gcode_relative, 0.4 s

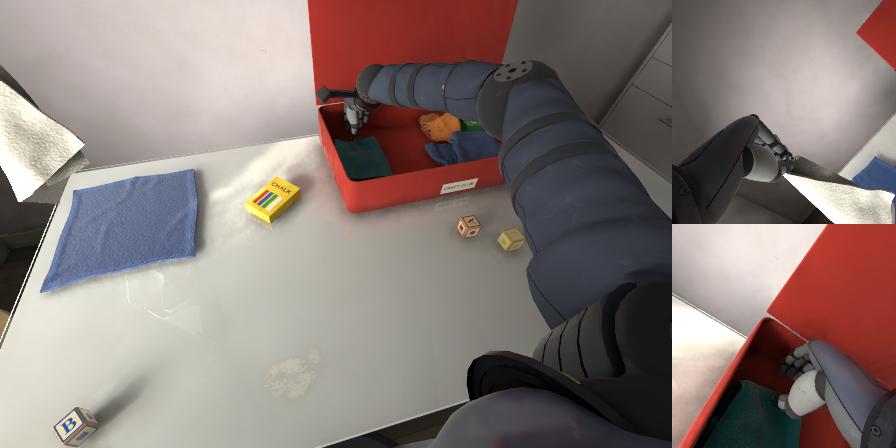R 755 -421 53, 8 -3 -100, 95 -31 9, 29, tips 15 25 124, 21 68 125, 4 69 125, -12 69 122, -27 71 110. L 671 163 467, 47 -2 -88, -79 43 -43, 0, tips 13 -37 125, 17 -50 125, 4 -49 127, -13 -47 122, -28 -49 110. Base. Head -28 50. Camera 118 -36 550, 57 -30 -77, -47 -88 0

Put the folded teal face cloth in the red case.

T1 G91 G1 X-12.4 Y-6.6 Z38.9 A-0.6 B-2.0 C1.5 S29.6
